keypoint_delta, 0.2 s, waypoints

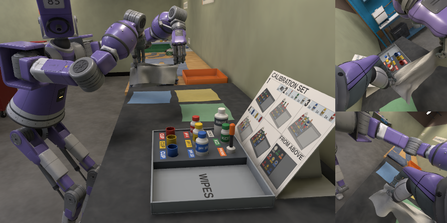R -147 209 1142, 0 100 1, -4 -1 100, 0, tips 20 49 120, 19 61 124, 4 43 124, -13 49 121. L 35 195 1149, 0 100 0, -4 0 100, 0, tips 15 -46 123, 22 -50 126, 3 -45 124, -12 -47 122. Base. Camera 480, -1 36 93, 100 3 0

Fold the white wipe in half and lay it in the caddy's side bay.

R503493491501499498501499498t501527483i500480492m501490494r500500500 L504492490500500502500500502t506463476i495527485m502511494r500500500 B500500500
